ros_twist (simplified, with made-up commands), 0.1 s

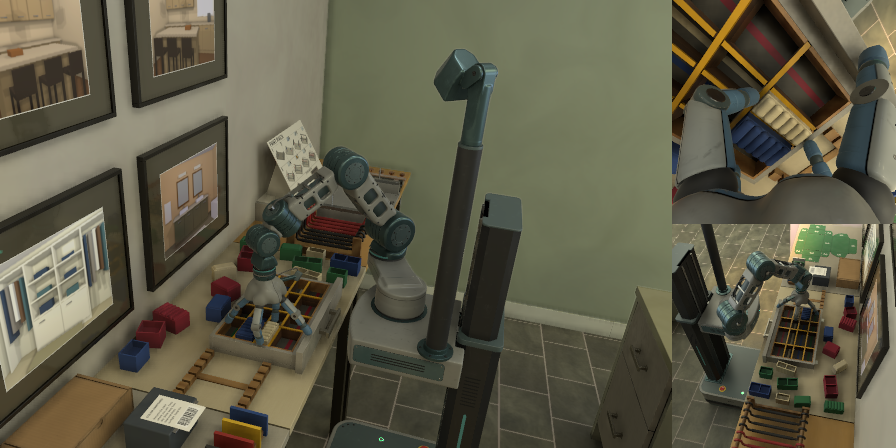R 390 149 850, -7 0 -100, -2 100 0, 92, tips 0 -55 157, 115 0 146, 0 55 157, -114 0 146. Base. Camera -83 1344 1749, 22 -88 -41, -96 -28 7

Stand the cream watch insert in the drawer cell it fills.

twist: {linear: {x: 0.045, y: -0.044, z: 0.078}, angular: {x: 0.00, y: 0.00, z: -0.09}}
gripper: {position: 0.095}
thumb: {thumb_x: 0.000, thumb_y: -0.010, thumb_z: 0.000}
index: {index_x: 0.037, index_y: 0.000, index_z: -0.026}
middle: {middle_x: 0.000, middle_y: 0.000, middle_z: 0.000}
ring: {ring_x: -0.030, ring_y: 0.000, ring_z: -0.025}
cmd_vel: {linear: {x: 0.000, y: 0.000}, angular: {z: 0.00}}
